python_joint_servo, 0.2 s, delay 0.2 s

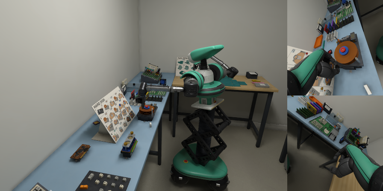R joints 127 113 -87 125 108 -85 -14, 334 -398 227, 0 0 -100, 87 50 0, 15, tips 15 26 124, 16 68 125, 6 44 75, -10 40 66, -21 39 60. L joints 83 128 -78 99 131 -72 -66, 252 580 137, -1 1 -100, -84 55 2, 2, tips 15 -36 125, 15 -62 126, 7 -44 65, -10 -42 58, -22 -41 52. Torso joints 234. Base. Camera -698 1517 762, 66 -66 -37, -71 -70 -2
right.servo_j([2.218, 1.971, -1.522, 2.176, 1.884, -1.486, -0.242])
right.gripper.move(0.015)
right.move_thumb(0.015, 0.026, 0.124)
right.move_index(0.016, 0.068, 0.125)
right.move_middle(0.006, 0.044, 0.075)
right.move_ring(-0.010, 0.040, 0.066)
right.move_little(-0.021, 0.039, 0.060)
left.servo_j([1.452, 2.232, -1.365, 1.734, 2.293, -1.261, -1.160])
left.gripper.move(0.002)
left.move_thumb(0.015, -0.036, 0.125)
left.move_index(0.015, -0.062, 0.126)
left.move_middle(0.007, -0.044, 0.065)
left.move_ring(-0.010, -0.042, 0.058)
left.move_little(-0.022, -0.041, 0.052)
torso.move(0.234)
base.move(0.000, 0.000, 0.000)

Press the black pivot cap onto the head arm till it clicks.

right.gripper.move(0.014)
right.move_index(0.015, 0.067, 0.125)
right.move_middle(0.007, 0.043, 0.074)
left.servo_j([1.437, 2.199, -1.276, 2.015, 2.276, -1.195, -1.003])
left.gripper.move(0.000)
left.move_thumb(0.016, -0.044, 0.122)
left.move_index(0.016, -0.053, 0.123)
left.move_ring(-0.011, -0.042, 0.057)
left.move_little(-0.021, -0.041, 0.053)
